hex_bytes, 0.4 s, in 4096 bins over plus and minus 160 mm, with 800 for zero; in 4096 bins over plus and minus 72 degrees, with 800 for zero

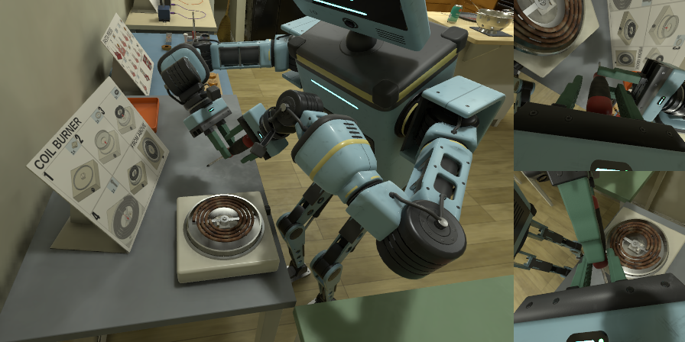R -29 472 639, 60 71 -38, -53 0 -85, 26. L -9 452 626, -56 75 36, -63 -67 40, 57. Base. Camera 681, 5 64 77, 100 -8 0

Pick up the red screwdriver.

800800800800800800FF87F87FF820800800800D74800800800
